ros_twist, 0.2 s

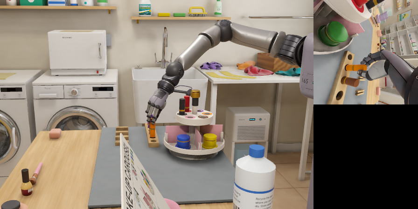R 605 -245 96, 22 -22 -95, 71 70 1, 14, tips 13 26 104, 20 53 105, 5 53 105, -8 34 51. Base. Camera 1023 927 486, -33 -91 -26, -94 34 1

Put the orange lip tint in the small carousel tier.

twist: {linear: {x: -0.089, y: 0.004, z: 0.115}, angular: {x: 0.01, y: 0.00, z: 0.09}}
gripper: {position: 0.000}
thumb: {thumb_x: 0.000, thumb_y: 0.000, thumb_z: 0.000}
index: {index_x: 0.000, index_y: 0.000, index_z: 0.000}
middle: {middle_x: -0.001, middle_y: -0.005, middle_z: -0.002}
ring: {ring_x: 0.000, ring_y: 0.000, ring_z: -0.006}
cmd_vel: {linear: {x: 0.000, y: 0.000}, angular: {z: 0.00}}
